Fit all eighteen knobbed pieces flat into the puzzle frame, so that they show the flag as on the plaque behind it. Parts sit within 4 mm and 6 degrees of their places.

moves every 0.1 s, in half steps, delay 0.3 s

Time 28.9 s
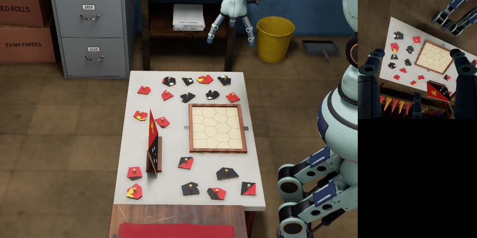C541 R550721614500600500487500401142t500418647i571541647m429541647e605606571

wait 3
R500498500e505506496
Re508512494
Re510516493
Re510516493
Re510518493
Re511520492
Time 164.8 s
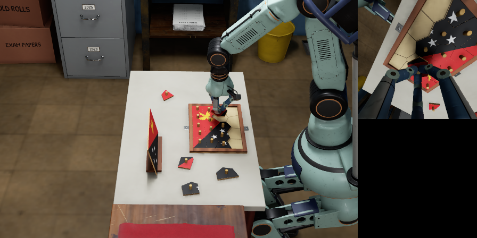C541 R543778584510599509401511488004t500493646i510506646m491506646e598657563

R501516502
R500508500
Rt500511494i483491489m516492490
hold
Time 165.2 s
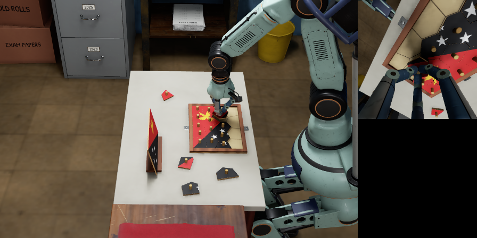C541 R544784587510599509402511486004t500493646i510506646m491506646e595658564

hold
hold
hold
hold
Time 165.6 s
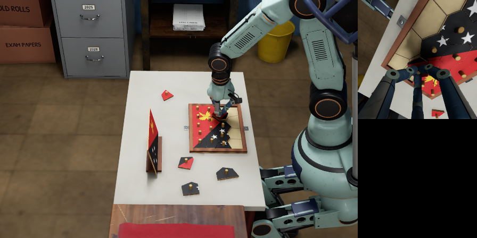C541 R544785587510599510402511486004t500493646i509506646m491506646e594658564

R503504501497502503500
R505506502494502507500
R505506502
R502508499
R497508497
R497506497
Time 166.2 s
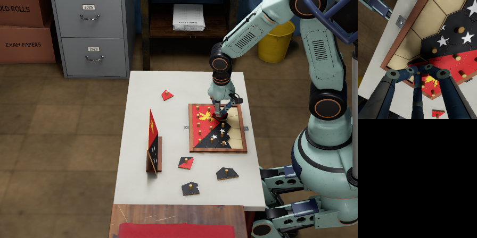C541 R544785587507599508401508487004t500493646i509506646m491506646e595658564

R497506499
hold
hold
hold
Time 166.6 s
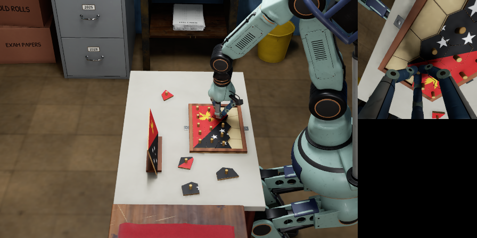C541 R544787587507600507401508487004t500493646i509506646m491506646e594658565

Rt500505497i491496495m508496495
Rt500499500i499500500m501500500
Rt500498500i502501500m498501500
Rt500496500i503502500m497502500
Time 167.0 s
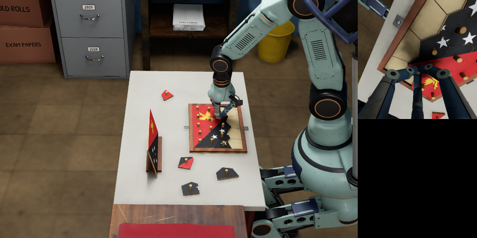C541 R544787587507600507401508487004t500493646i509506646m491506646e593659565

R500502500t500493500i505503500m495503500
Rt500493500i505503500m495502500
Rt500496500i502501500m498500500
hold
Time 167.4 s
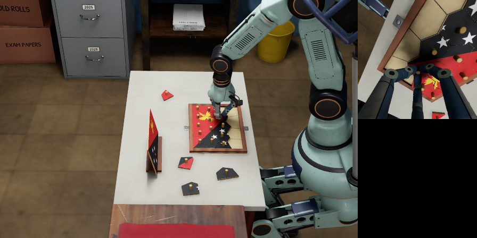C541 R544787587507600507401508487008t500490646i511507646m489507646e593659565

R500492500
R500480500
R495470502500504500500
R486462508501508502500
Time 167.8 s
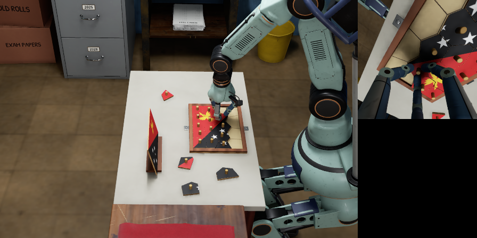C541 R544788587507600507401508487018t500483646i515509646m485509646e593659565

R473462519499516503500
R455472531499524503500
R436486544499534503500
R421496553500544504500
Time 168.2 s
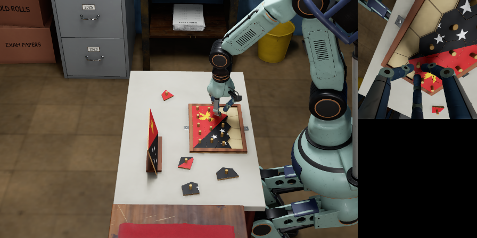C541 R543782588506600507401507489018t500483646i515509646m485508646e597657564

R411500560499548507500
R407500562499550507500
R409500561499550507500
R411500560498550505500
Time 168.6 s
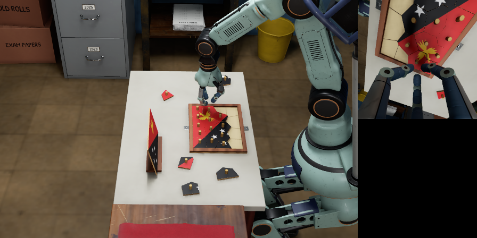C541 R530778597506600505401505514018t500483646i515509646m485508646e589661567

R416502557498548505500
R424506552500542504500
R437510541500532504500
R454516529499524503500
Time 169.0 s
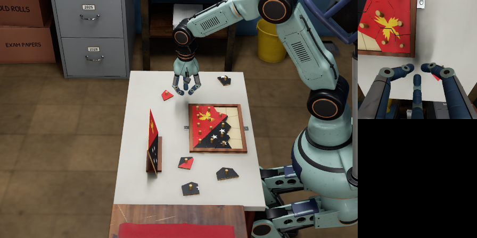C541 R510777610503600502413502550018t500483646i515509646m485508646e574670576

R470518520499516503500
R485512511501510502500
R494506505501504502500
hold
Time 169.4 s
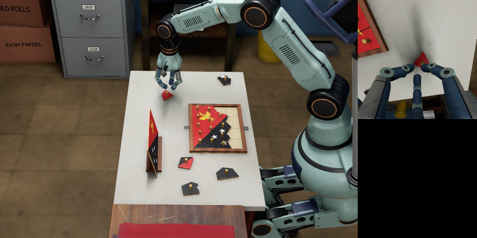C541 R497779618502600500428501569018t500483646i515509646m485508646e564679583

hold
hold
hold
hold
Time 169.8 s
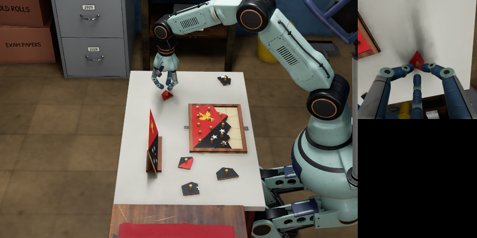C541 R494782621501600500432500574018t500483646i515509646m485508646e563681584

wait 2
R500510500
R500522500
R500528500
R500530500
R500524500
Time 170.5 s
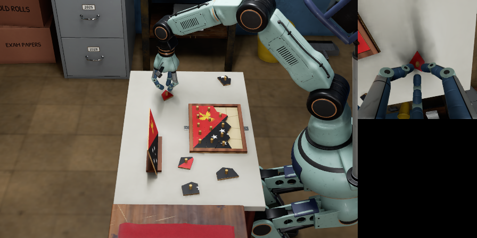C541 R494783621501600500432500573018t500483646i515509646m485508646e563681584

R500516500
hold
hold
R500500500
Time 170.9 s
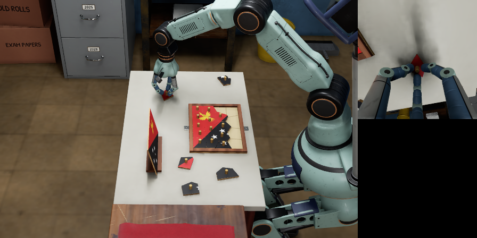C541 R494788621501600500432500573018t500483646i515509646m485508646e561684585

hold
Rt500504500i497498500m503498500
hold
Rt500505500i497498500m503498500
Rt500504500i496498500m504498500
Rt500504500i496498500
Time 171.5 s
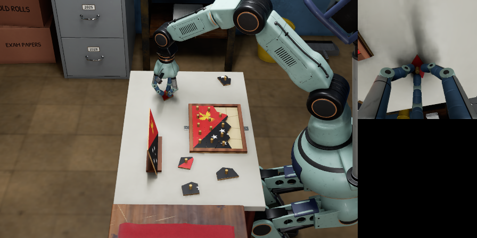C541 R494789621501600500432500573015t500485646i514508646m486508646e561684585

Rt500504500i496498500m504498500
Rt500502498i497498498m503499498
Rt500507496i491495494m509495494
Rt500511493i486491490m514492490
Rt500512493i485491490m515492490
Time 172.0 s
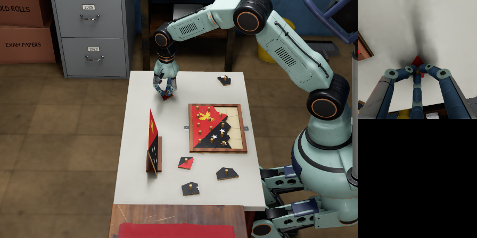C541 R494789621500600500432500573007t500490647i510506647m489506647e561684585

R500498500t500511494m514492491
R500488500
R502474499
R509464496500496500500
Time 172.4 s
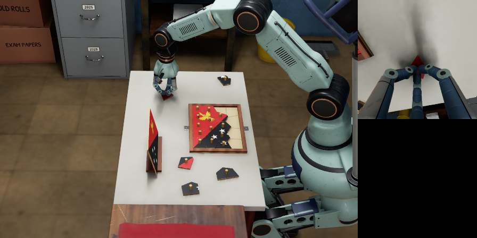C541 R494789621501600500432500573004t500491645i509505646m491505645e561684585

R518458492500492500500
R538462483500484500500
R557468475500474500500
R575482466500464500500
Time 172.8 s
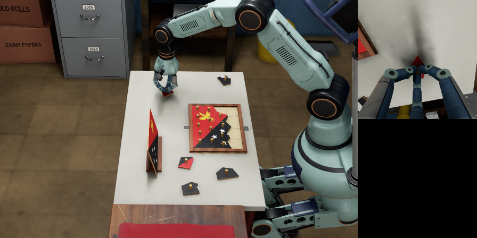C541 R494784620500600500431500573004t500491645i509505646m491505645e563681584

R588494461499460498500
R594500460499458498500
R596500459499456498500
R596500459499456498500
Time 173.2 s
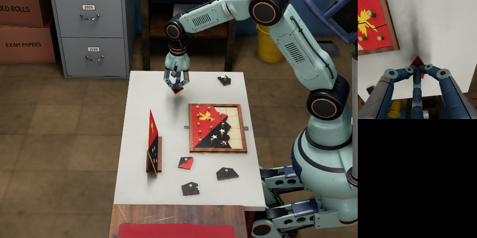C541 R504778616500600500421500562004t500491645i509505646m491505645e572672579

R591498459499458498500
R584500462499462498500
R572502470499468498500
R554510478499474498500
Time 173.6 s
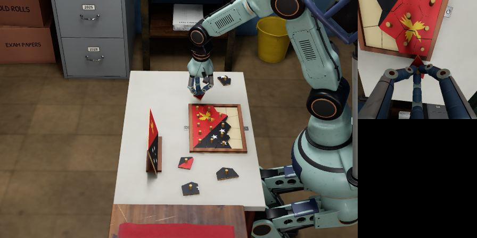C541 R527778606500600500405500530004t500491645i509505646m491505645e586662571

R538520483499482498500
R524528489500490500500
R513528494500494500500
R504524498
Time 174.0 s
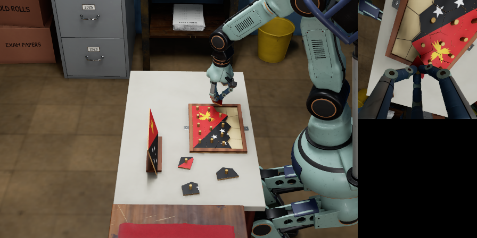C541 R542778599500600500400500505004t500491645i509505646m491505645e597657565

R500516500
R500508500
hold
hold
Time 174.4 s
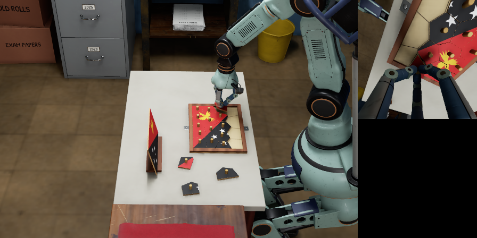C541 R546784598500600500400500499004t500491645i509505646m491505645e596658566

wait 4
R500502500500498500500
R500506500500496500500m514493492
R500508500500496500500
R500508500
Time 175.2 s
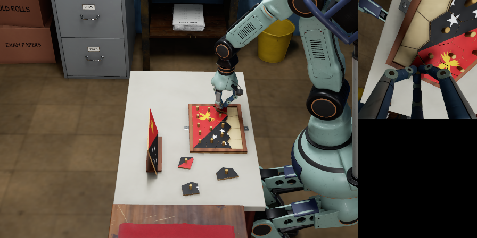C541 R546785598500600500400500500004t500491645i509505646m491505645e595658566

R498508501
R496506500
R496506500
R498504501
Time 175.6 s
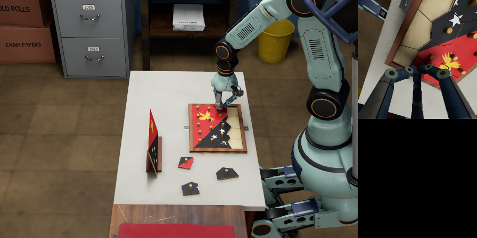C541 R546786598500600500400500497004t500491645i509506646m491505645e594658567

hold
hold
Rt500508496i489493493m511495494
Rt500503499i496498498m504498498
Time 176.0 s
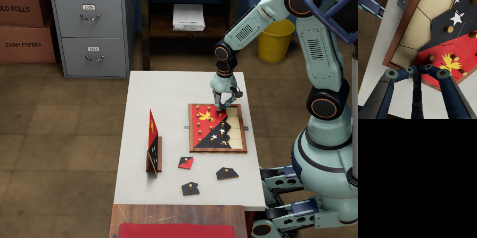C541 R545788598500600500400500497004t500491645i509505646m491505645e593659567

Rt500499500i501501500m499500500
Rt500497500i503502500m497502500
Rt500496500i503502500m497502500
hold
Rt500497500
Rt500497500i501500500m499501500
R500498500m499501501
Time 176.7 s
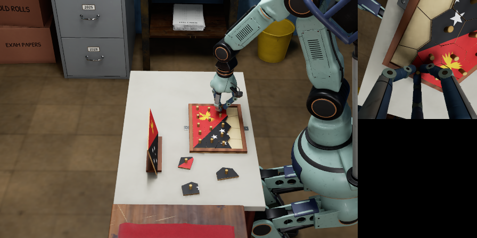C541 R545788598500600500400500497012t500487646i512508646m488507646e593659567

R500488500i501500501m499501501
R499474498t500499501
R496464491
R494460481
